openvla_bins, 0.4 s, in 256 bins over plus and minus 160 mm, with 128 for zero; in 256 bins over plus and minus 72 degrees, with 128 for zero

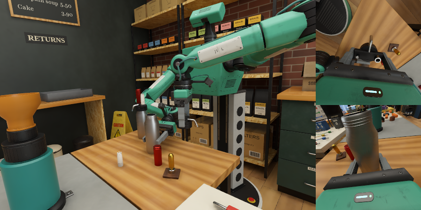R -25 145 719, -51 43 -74, -84 -5 55, 59. L 101 58 662, 6 98 18, -34 19 -92, 83. Base. Camera 323, -6 -98 -18

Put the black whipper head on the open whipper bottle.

128 128 128 128 128 128 112 55 90 129 124 55 114 167 128 128 128
